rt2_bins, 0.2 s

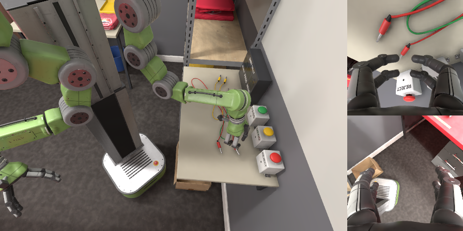R 193 -391 89, 59 14 -79, 15 -99 -7, 126, tips 18 -74 147, 18 74 147, -18 74 147, -18 -74 147. L 534 360 58, 33 7 -94, -13 99 3, 22, tips 18 19 131, 18 -19 131, -18 -19 131, -18 19 131. Base. Camera 602 -109 776, -42 39 -82, 65 76 2

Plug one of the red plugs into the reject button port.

0 128 128 128 128 128 128 0 128 128 128 128 128 128 128 128 128 128 128 128 126 127 129 145 128 84 210 128 128 128 128 128 128 128 128 128 128 128 128 128 128 128
